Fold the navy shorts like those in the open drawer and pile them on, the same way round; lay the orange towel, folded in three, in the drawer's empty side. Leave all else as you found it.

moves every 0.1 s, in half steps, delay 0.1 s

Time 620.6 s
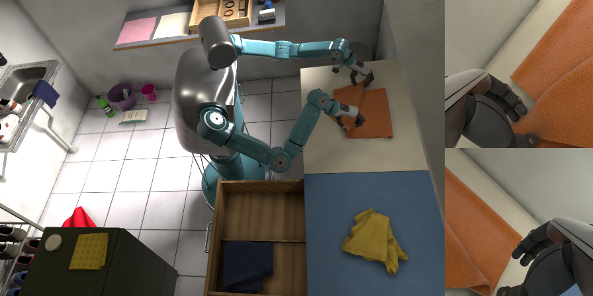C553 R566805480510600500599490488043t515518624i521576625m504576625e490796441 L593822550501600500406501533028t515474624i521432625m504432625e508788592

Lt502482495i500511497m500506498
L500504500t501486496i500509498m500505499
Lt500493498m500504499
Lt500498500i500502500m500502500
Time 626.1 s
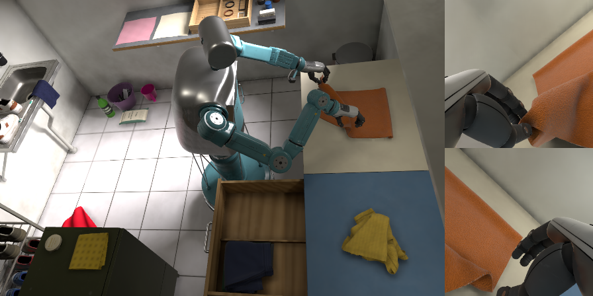C553 R566805480510600500599490488043t515518624i521576625m504576625e490796441 L545800541526597501404526491004t514460623i520442624m504440625e502795602

L470520509501490507500e530422537
L466524500499492506500e521442516
L466528495499492506500i500511497e518448510
L467532498499494506500e512462502
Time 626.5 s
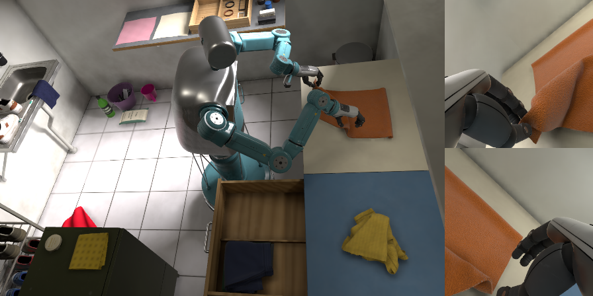C553 R566805480510600500599490488043t515518624i521576625m504576625e490796441 L539804542523597503404524485004t514460623i520442624m504440625e507783608

L471532498500496504500t503485494i500510496e508478498
L478532499500496504500i500510496m500507498e505488496
L480530498500496504500e503494495
L483526498499496502500e503498495
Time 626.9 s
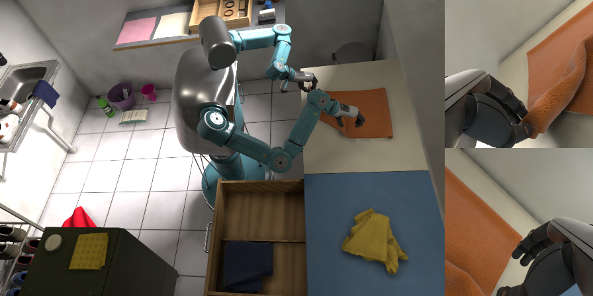C553 R566805480510600500599490488043t515518624i521576625m504576625e490796441 L533811542520598504404520481004t514461623i521443625m504441625e509777608

L488520498499496502500t503484494e501500494
Li499510496
hold
hold
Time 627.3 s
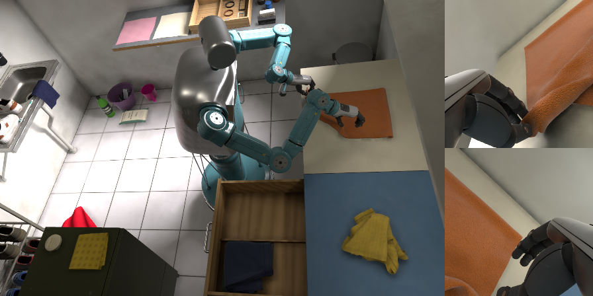C553 R566805480510600500599490488043t515518624i521576625m504576625e490796441 L531814542519598504404520479003t514461623i521443625m504441625e509777607

L500508500
L497516501t502488496i499508497m500504498e502496501
Lt501502500i500498500m500497500
Lt501516501i500486501m500487500
Lt501523501i500480501m500482500
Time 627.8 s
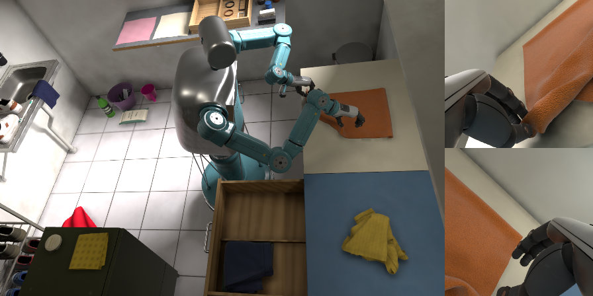C553 R566805480510600500599490488043t515518624i521576625m504576625e490796441 L530817542519598504404519479005t514461623i521442625m504441625e509777607

Lt501522500i500482500m500485500
Lt500511500i500492500m500493500
Lt500502500
Li500501500
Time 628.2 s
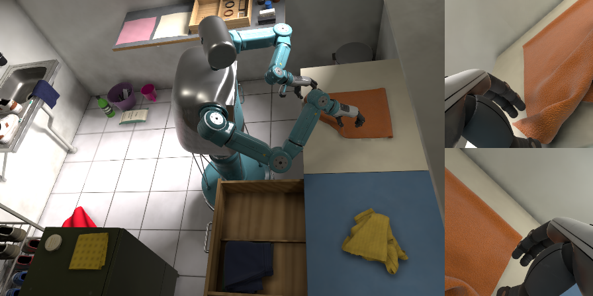C553 R566805480510600500599490488043t515518624i521576625m504576625e490796441 L530816542519598504404519479046t515484624i521423625m504423625e509777607

hold
L504490500500504500500e502486505
L506480501501506503500e504470509
L506474501500506504500e507458513
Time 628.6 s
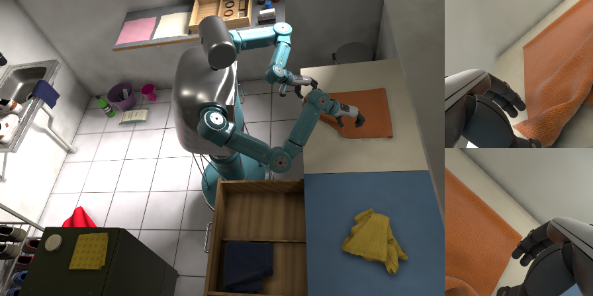C553 R566805480510600500599490488043t515518624i521576625m504576625e490796441 L531814542518598503404519481044t515483624i521424625m504423625e510774608

L508472502500508504500e507452513
L508470502500508504500e505448516
L507468504498508504500
L506470501499508502500
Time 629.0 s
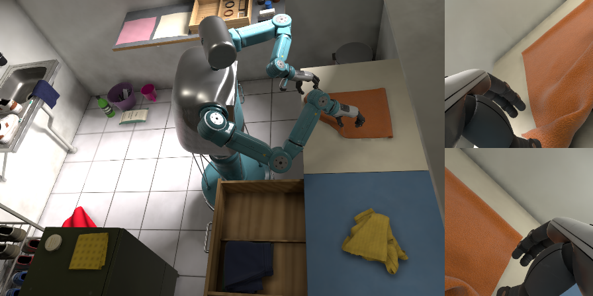C553 R566805480510600500599490488043t515518624i521576625m504576625e490796441 L532808542516599502402516487044t515483624i521424625m504423625e510764611

L506476501501506503500
L504486500
hold
hold
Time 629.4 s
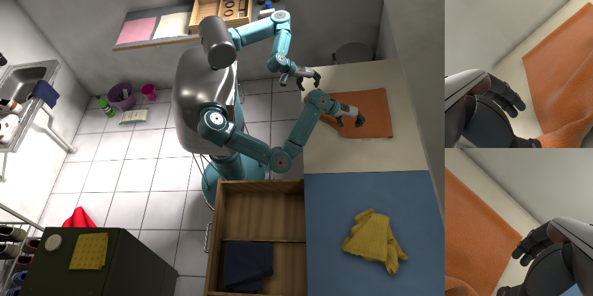C553 R566805480510600500599490488043t515518624i521576625m504576625e490796441 L533805542515599502402515490044t515483624i521424625m504423625e510762612

hold
R504500500 L519500499499502502500
R509500500 L538500498499506502500
R512500499499500502500 L552500496499508502500
R512502499 L559500496500508504500e499490506
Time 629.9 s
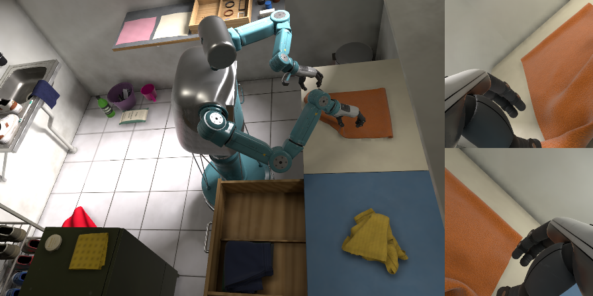C553 R566805480510600500599490488043t515518624i521576625m504576625e490796441 L537805542514599501401514491044t515483624i521424625m504423625e510762613

R513504500501500503500 L565500494500508504500e500490504
R516504500 L566500495498510504500e500494500
R516504500 L565502494498512504500
R516506500499500502500 L564502496498510504500
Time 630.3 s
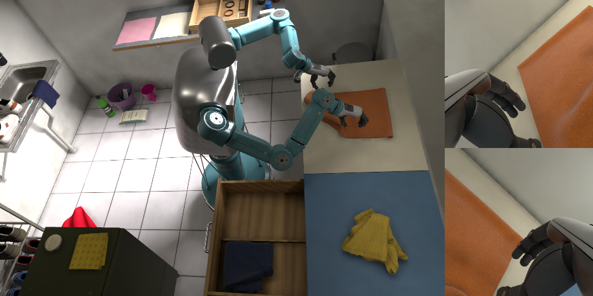C553 R569805480508600500599492488043t515518624i521576625m504576625e492794443 L550805541510599501401510498044t515483624i521424625m504423625e510760613

R516508500 L560502494498510504500
R516508500501500503500 L558502493501510503500
R516508500 L556502494501508503500
R516508500501502503500 L555504496498508504500
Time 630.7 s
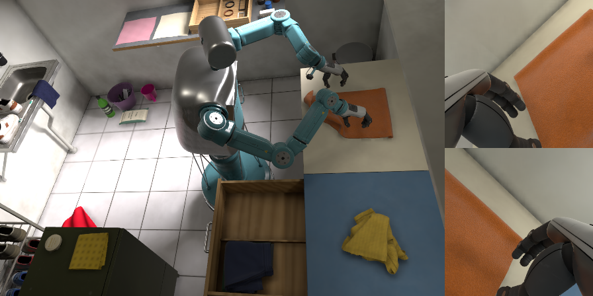C553 R573807480506600500599494488043t515518624i521576625m504576625e493793445 L565806539507600500400507506044t515483624i521424625m504423625e511761610

R514510499 L552506496498506504500e506496481
R516510500499500502500 L550508495499504502500
R516514500499500502500 L546510495499504502500
R516518500501500503500 L545518497501504503500
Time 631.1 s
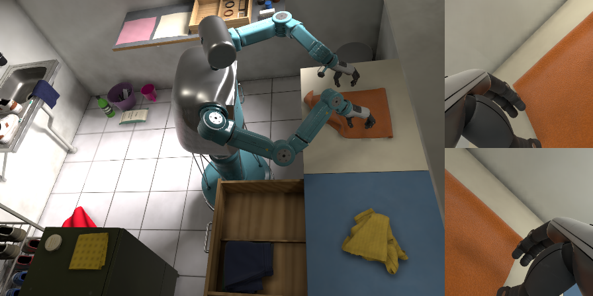C553 R576809480504600499599495487043t515518624i521576625m504576625e494792446 L575807539504600499401504510044t515483624i521424625m504423625e512760606

R516520500501500503500 L543524496
R515520497501500503500 L541528495499500502500
R514522499501500503500 L538530498499500502500
R514522499501500503500 L533530498501502503500
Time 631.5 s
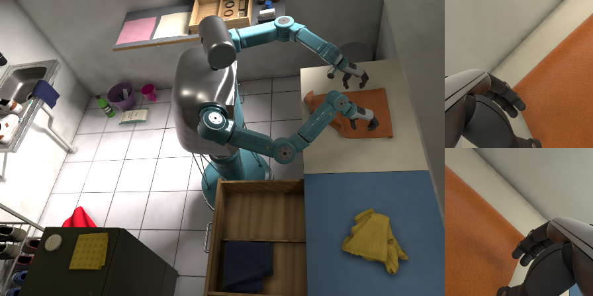C553 R580814480502600500599498487043t515518624i521576625m504576625e495791449 L585812538501600499401501512044t515483624i521424625m504423625e514764598

R513518500 L527528496
R510516499499500502500 L520522497
L512512499
R502502501
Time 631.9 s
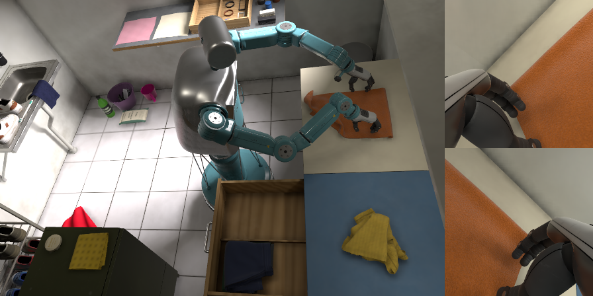C553 R582817480500600500599500487043t515518624i521576625m504576625e496791450 L590817537500600500401500513044t515483624i521424625m504423625e514766593

hold
L500500500
R500502500
R500506500 L500504500
R498510499 L498508499
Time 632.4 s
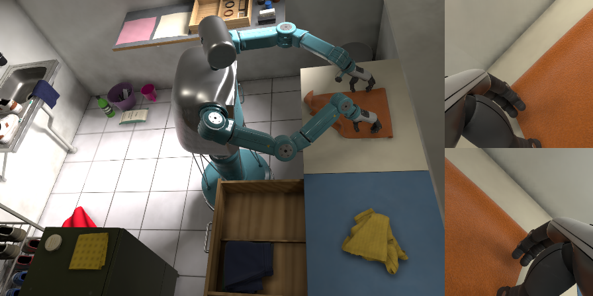C553 R582818480500600500599500487043t515518624i521576625m504576625e496790451 L590818537500600500401500513044t515483624i521424625m504423625e514766593

R497510501 L496512498
R497510501 L496512498
R499512502502498501500 L496512498
R500512500 L498510499
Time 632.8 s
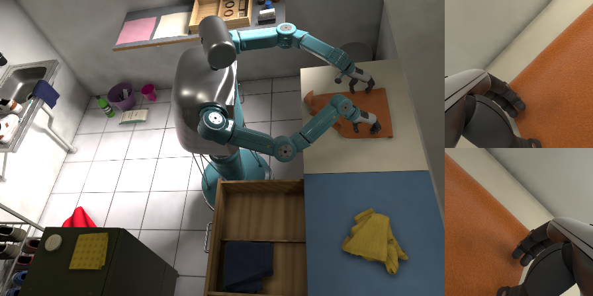C553 R582820480500600500599500487043t515518624i521576625m504576625e495792450 L590820537500600500401500512044t515483624i521424625m504423625e514767593

R500510500500500500500 L498510499
R500508500 L500510500
R500508500 L500510500
R500510500 L500508500
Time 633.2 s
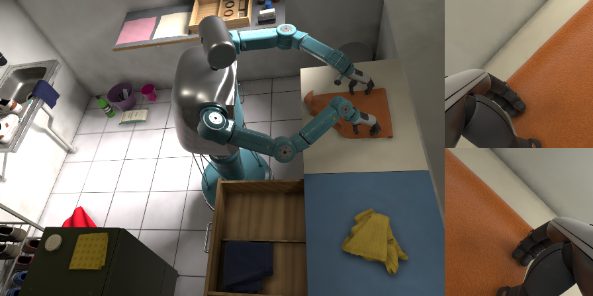C553 R582822480500600500599500487043t515518624i521576625m504576625e495792450 L589822537500600500401500513044t515483624i521424625m504423625e514768593

R500510500 L500510500
R500500500m500501501 L500500500
L500500500
hold
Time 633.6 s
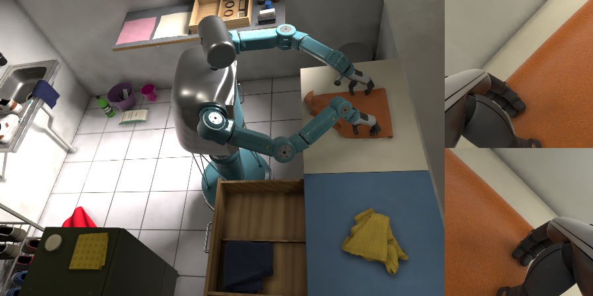C553 R582822480500600500599500487043t515518624i521576625m504576625e495793451 L589822537501600500401501513044t515483624i521424625m504424625e514768592

R500502500m501501500
Ri499501501
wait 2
R500504500
R500506500 L500504500
L500506500
R500506500t501501500i500498499m499499500 Lt500499500i500502500m500502500
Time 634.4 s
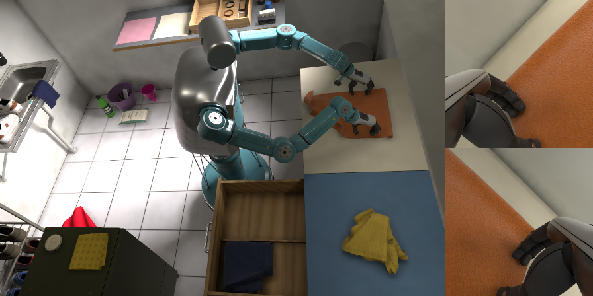C553 R582822480500600500599500488044t515518624i521576626m505576625e495793451 L589822537501600500401501513044t515483624i521424625m504424625e514768593

R500508500t501504500i500495499 L500506500t500495500i500504500
Rt501511498i500491498m500497499 Lt501486498i500509499m500504499
R500508500t501517497i500489498m500495499 L500508500t501479495i499513497m500507498
Rm500495499 Lt501484497i500511498m500506499
R500508500t500506499i500496500 Lt500494499i500504499
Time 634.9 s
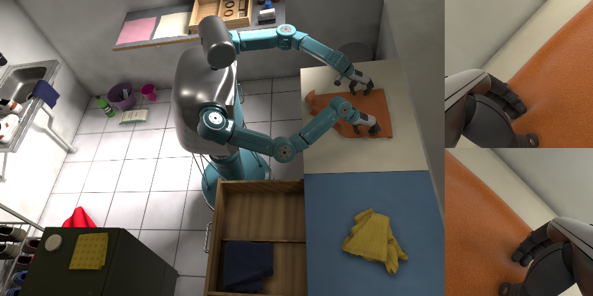C553 R582823480500600500599500488030t516526623i521569624m504574624e495793451 L589823537501600500401501513027t516471623i521432624m504428624e514769592

Rt500499501m500498501 Lt500503502i500500501
R500508500t500496502i500500501 L500506500t499505502i500499501m500501501
Rt500495502 Lt499505501i500498501
Rm500499501 Lt500504501i500499501m500501501
R498510499 L500508500t500503501m500501501
Rt500497501i501502501 Lt500503501i500498501m500500501
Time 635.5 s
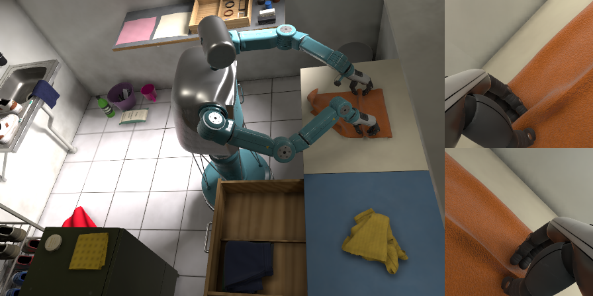C553 R582823480501600500599499488022t516530623i520565624m504569625e495793451 L589823537501600500401501513020t515469623i521436625m504432625e514769592

Rt499494501i501504501m500501501 L500508500501500503500t500506501i500495501m500498501
Rt499492501i500506501m500503501 Lt500508501i500493501m500496501
Rt499492501i500507501 Lt500508501i500493501
Rt500492500i500506500m500503500 Lt500507501i500493501m500496501
Rt500493500i500505500m500503500 Lt500506501m500496501
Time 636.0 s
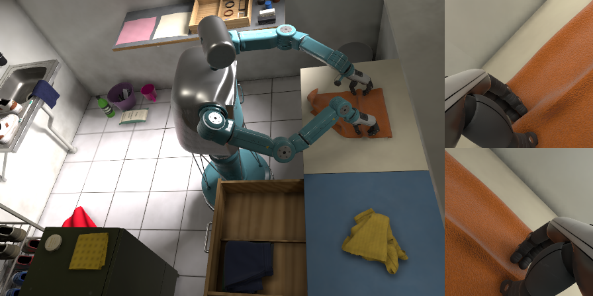C553 R582822480501600500599499488029t515526624i521569625m504570625e494793451 L589822537500600500401500513028t515475624i521432625m504431625e514769592

Ri500504500 L502508501i501495500m500496500
Rt500498501i500502501m500500501 Lt500501500i501499500m500499500
Rt501505500i500498500 Lm500499500
Rt501513498i500493499m500497500 Lt500493499i500504500m500502500
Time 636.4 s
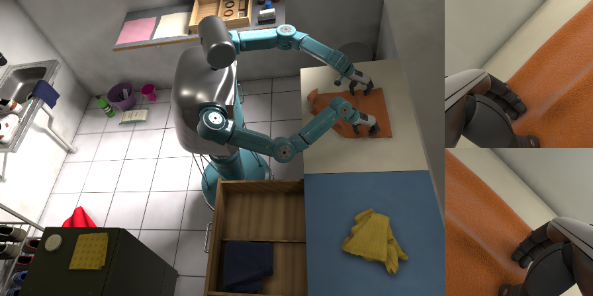C553 R582823480501600500599499488035t515521624i521572625m504571625e494793451 L589822537500600500401500513035t515478624i521428625m504428625e514769592

R501510498t502521495i500487497m500494498 Lt501485497i499509498m500505499
Rt502519495i500488497m500493498 Lt502478495i499513497m500507499
R500508500t501513497i500491498m500494499 L499506502t502482495i499511497m500506499
Ri500494499m500495500 Lt501488496i500508498m500505499
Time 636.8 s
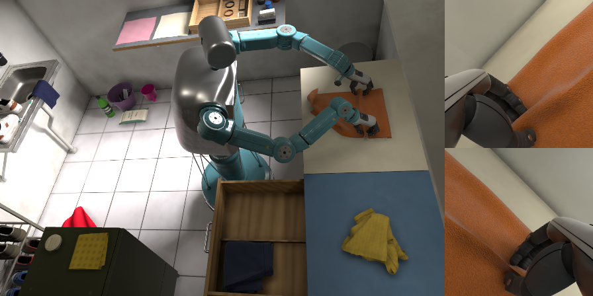C553 R582823480500600500599500488008t517540620i521561623m504565623e495793451 L589823537500600500401500513012t516463621i521437623m504434624e514769592

Rt500506499i500493499m500496500 L499506502t500492497i500507498m500505499
R498510499t500505499m500496500 L502506501t500495499i500506499
Rt499501500i499496499m500498500 L502508501t500496499i500505499m500502500
Rt499498501i499498500 Lt499499501i500503500m500500501
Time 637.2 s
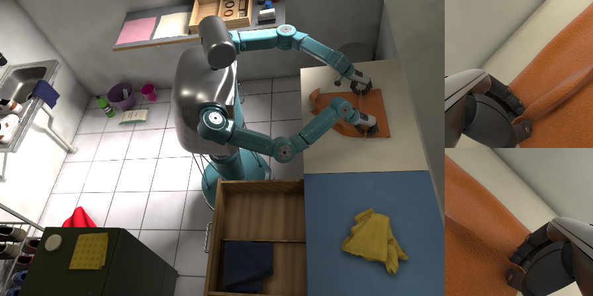C553 R582823480501600500599499488004t517541621i521560624m504562624e494793450 L589823537500600500401500513004t517459620i521441623m504438623e514769592

R500510500t499496502m500499501 Lt499502501i500501500
Rt499496502i500500501m500500501 Lt499502501
Lm500500501
R498512499i501500500m500500501 Lt499500501
Rt500503499i500497499m500498500 Lt500494498i500505499m500502500
Rt500507498i500495498m500497499 Lt501488496i500509498m500504499
R498510499t501513495i499491497m501495498
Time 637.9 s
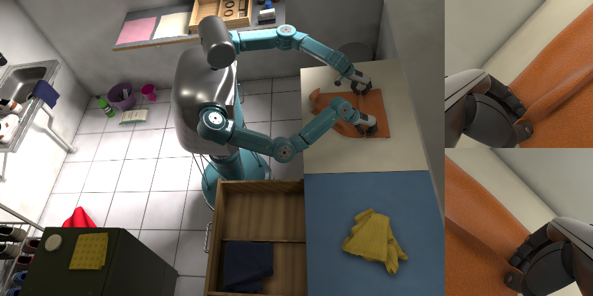C553 R582823480501600500599499488004t516539622i521558624m504559624e494793451 L589823537500600500401500513003t517459622i521442624m504440624e514769592

Rt501514495i500491497 Lt501488496i500509498m500504499
Ri500491497m500496499 Li499509497m500504499
Ri500491497m500496499 L499510502t501487495m500505499
R500512500t501513495i499490497 Li499510497
Rm500496499
Rt501514495m500496499 Lt501486495
Rm500495499 Li500510496m500505498
Ri500490496 L499508502
R499510497t501515494i500489496 Lt501485494i500511496
Rm501495498 L502510501m501506498
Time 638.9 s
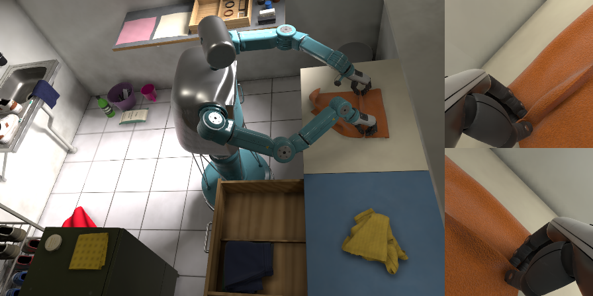C553 R582823480501600500599499488002t517540623i521557624m504557624e494793451 L589823537500600500401500513002t516459622i521443624m504441624e514769592

Ri499489496
R500512500
Rm500495498
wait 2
R498502499 L499500502
R498494499 L497492501
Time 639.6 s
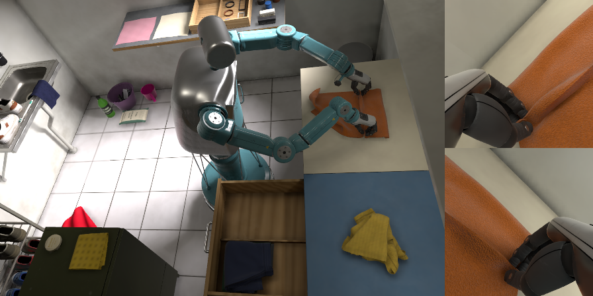C553 R582823480501600500599499488002t517540623i521557624m504557624e495793451 L589823537500600500401500513002t517459623i521443624m504442624e514769592

R496486500 L495484502500500500500
R493478501 L493478501499500497500
R493474501499500497500 L493476501
R493476501 L491476500499500497500
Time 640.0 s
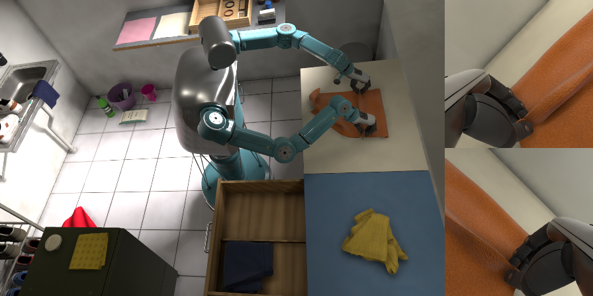C553 R581820480500600500599500488001t517540623i521557624m504556624e495793450 L588820537501600500401501513002t517459623i521443624m504442624e514767594

R490476501499500497500 L488476501
R488474501 L487476502
R486474501 L486474501501500498500
R484474500501500498500 L484474500499500497500
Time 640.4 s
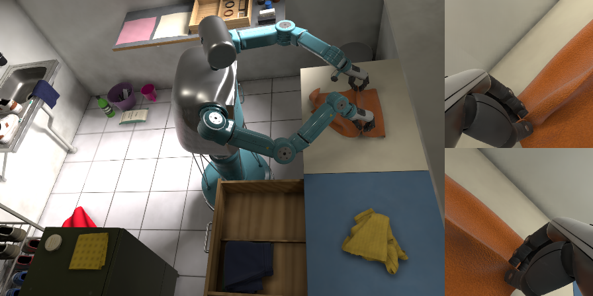C553 R579814480502600499599498488001t517540623i521557624m504556624e495792448 L586814537502600500401502513002t517459623i521443624m504442624e514765598

R481472501500500496500 L478472502499500497500
R478472502 L476472503499500497500
R476470503499498497500i499488496 L474470502499500497500
R473470504499498497500 L473470504499498497500e496480520
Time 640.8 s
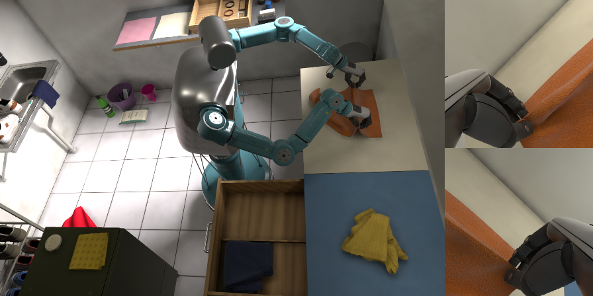C553 R575808480504600500599496488001t517540623i521557624m504556624e494793447 L582808537505600499401505512002t517459623i521443624m504442625e513763601

R471470503499500497500t501516494 L471468503500498496500
R469468503499500497500m500495498 L469468503
R469468503499500497500 L466468504499500497500
R469470503500498496500i499488495 L466468504499500497500
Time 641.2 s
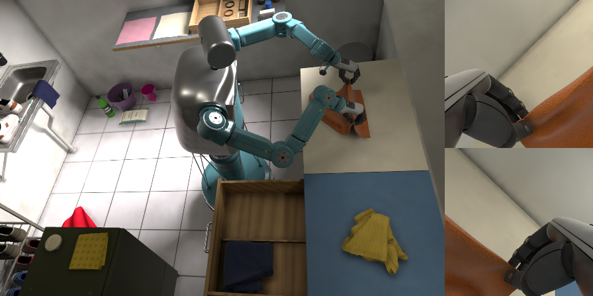C553 R569802481507600499599493488001t517540623i521557625m504556624e493793445 L576801538508600499401508512002t516459623i521443624m504442625e512760606

R480480503t501517493 L478480502501500498500
R493494501500500500500i499487495
hold
hold
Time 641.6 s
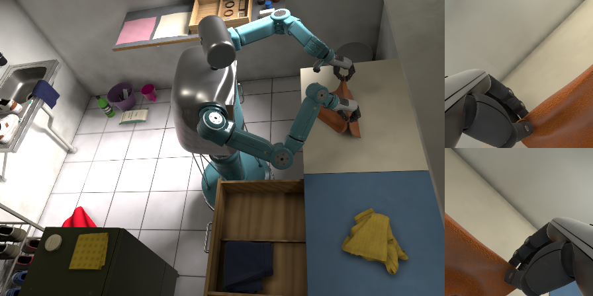C553 R565797482509600499599491489001t516540623i520557625m504556624e492793443 L571797539509600499401509512002t516459623i521443624m504442625e511758609

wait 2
L500500500
hold
R500496500 L497498501
R493480501499500497500 L488482501499498497500
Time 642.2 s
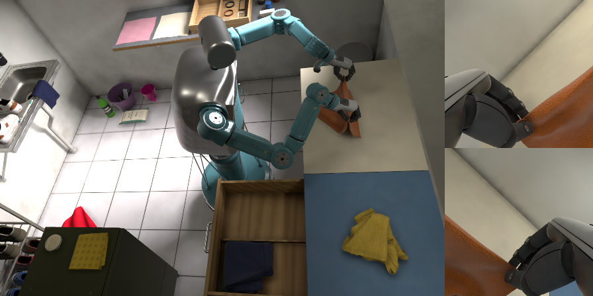C553 R565797482509600499599491489001t516540623i520557625m504556624e492793444 L571797539509600499401509512002t516459623i521443624m504442625e511758609

R483462502498498495500 L479464500499498493500
R476452503499498493500 L474454502499498493500
R476452503498498495500 L474452502498498495500
R478452502498500495500 L476452503498498495500
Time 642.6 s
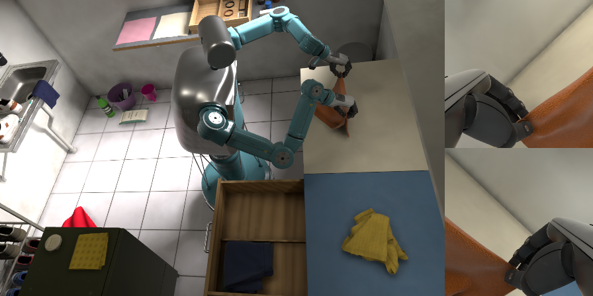C553 R561788482514599498599486490001t516540623i520557625m504556624e494790443 L566788539514599498401514510002t516459623i521443625m504442625e510755611

R480450503500500496500 L478452504500498496500e496470507
R481450501500498496500 L478452502500500496500
R481450501500498496500e514472496 L479450500500500496500
R484452500499500497500 L481450501
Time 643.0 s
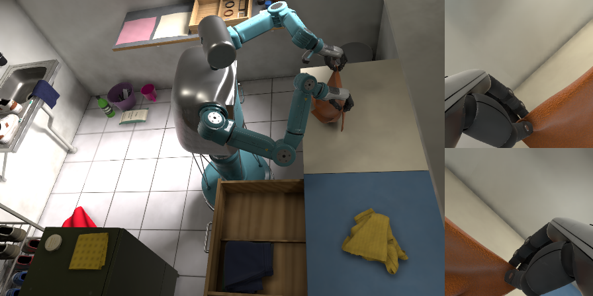C553 R557779483517599498598483491001t516540623i520557625m504556624e495787443 L562779539517598498402518509002t516459623i521443625m504442625e510750612

R486452501499500497500 L486452501499500497500
R487450502500500496500 L488452501500500496500
R490450501e510456490 L488450501
R491452500499500497500e509444475 L488450501501500498500
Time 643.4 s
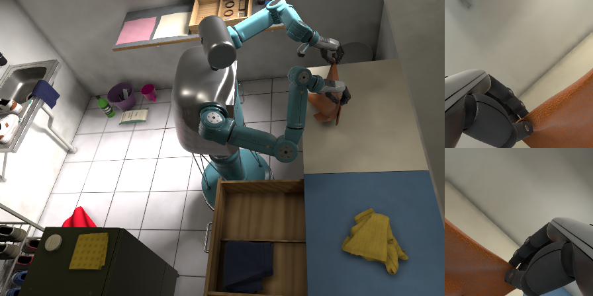C553 R554768483520598498598480491001t516540623i520557625m504556624e498781443 L559768540520598498402520509002t516459622i521443625m504441625e509746612

R491452500e507440474 L490450501499500497500
R490452501499500497500e505442478 L490452501499500497500
R490450501e504444484 L493450501500500496500
R491450500501500498500e502448488 L491450500
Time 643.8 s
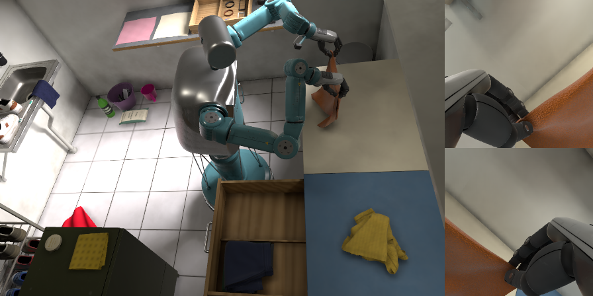C553 R552758483522598497597478491001t516540623i520557625m504556624e500769439 L557758540522598498403522509002t516459622i521443625m504441625e508740612

R493448501501500498500e501448489 L493450501
R495448502499500497500e501450494 L495450502499500497500
R496450500499500497500e498452495 L496450500
R497450501e498454499 L496450500
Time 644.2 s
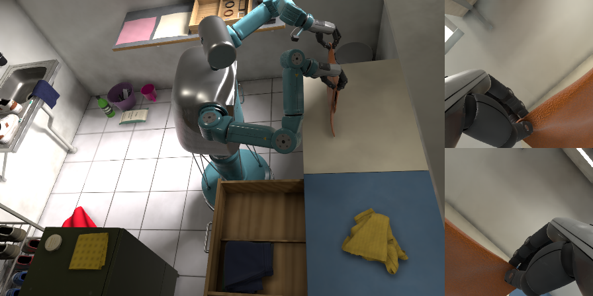C553 R551746483523597497597476491001t516540623i520557625m504556624e500755437 L556746540524597497403524509002t516459622i521443625m504441625e507733610

R497452501501498498500e499460502 L497452501501500498500
R499468502501498498500e499474502 L499470502
L500488500
hold
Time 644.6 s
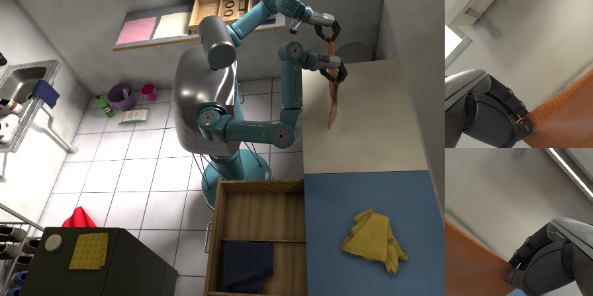C553 R551739483524597498597476491001t516540623i520557625m504556624e500749437 L555739540525597498403525509002t516459622i521443625m504441625e506730609

hold
hold
hold
hold
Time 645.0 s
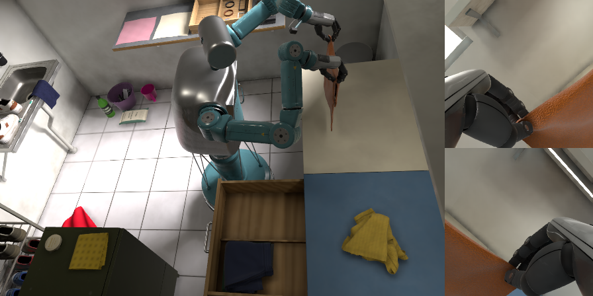C553 R551739483524597498597476491001t516540623i520557625m504556624e500749437 L555739540525597498404525509002t516459622i521443625m504441625e506730608

hold
hold
hold
hold
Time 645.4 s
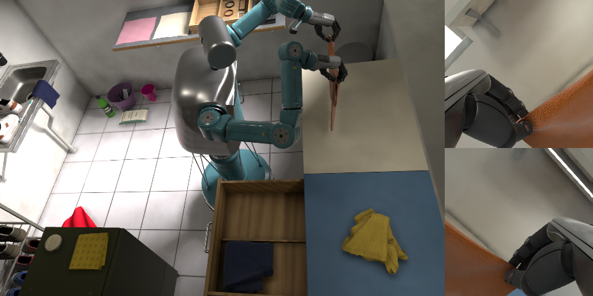C553 R551739483524597498597475491001t516540623i520557625m504556624e500749437 L555739540525597498404525509002t516459622i521443625m504441625e506730608

hold
hold
hold
hold
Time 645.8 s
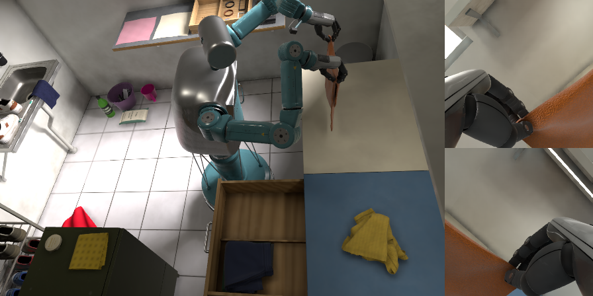C553 R551739483524597498597476491001t516540623i520557625m504556624e500749437 L555739540525597498404525509002t516459622i521443625m504441625e506730608

hold
hold
hold
hold
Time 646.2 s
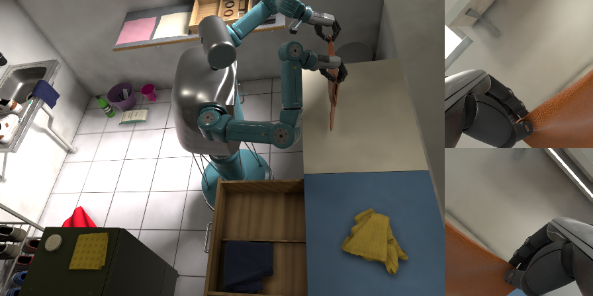C553 R551739483524597498597476491001t516540623i520557625m504556624e500749437 L555739540525597498404525509002t516459622i521443625m504441625e506730608

hold
hold
hold
hold
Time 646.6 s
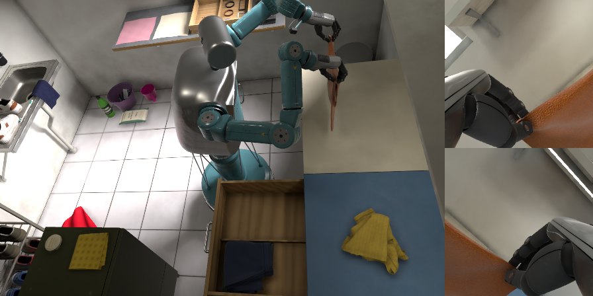C553 R551739483524597498597476491001t516540623i520557625m504556624e500749437 L555739540525597498404525509002t516459622i521443625m504441625e506730608

hold
hold
hold
hold
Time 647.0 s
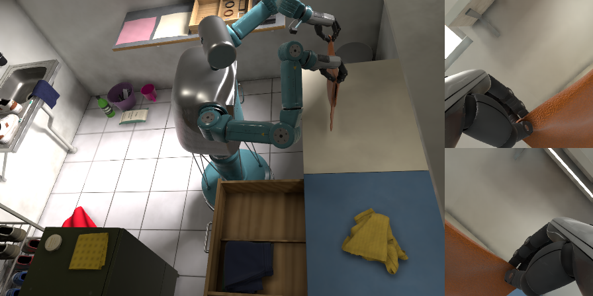C553 R551739483524597498597476491001t516540623i520557625m504556624e500749437 L555739540525597498404525509002t516459622i521443625m504441625e506730608

hold
hold
hold
hold
